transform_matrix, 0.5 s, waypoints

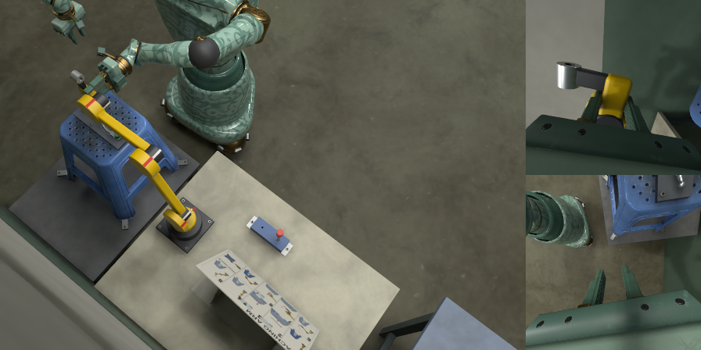R 430 -265 254, -1 11 -99, 100 2 0, 30. L 619 -23 365, 100 -9 1, 3 14 -99, 38. Base. Camera 1072 799 1877, -33 -14 -93, -55 84 7
right matrix: -0.019 1.000 -0.007 0.430 0.993 0.020 0.112 -0.265 0.112 -0.004 -0.994 0.254; gripper: 0.030
left matrix: -0.089 0.026 0.996 0.619 -0.987 0.136 -0.091 -0.023 -0.138 -0.990 0.013 0.365; gripper: 0.038
base: 0.000 0.000 0.000

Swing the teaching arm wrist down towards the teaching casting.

right matrix: -0.020 1.000 -0.002 0.430 0.994 0.021 0.103 -0.264 0.103 0.000 -0.995 0.253
left matrix: -0.078 0.031 0.996 0.620 -0.964 0.252 -0.084 -0.014 -0.254 -0.967 0.010 0.327; gripper: 0.027
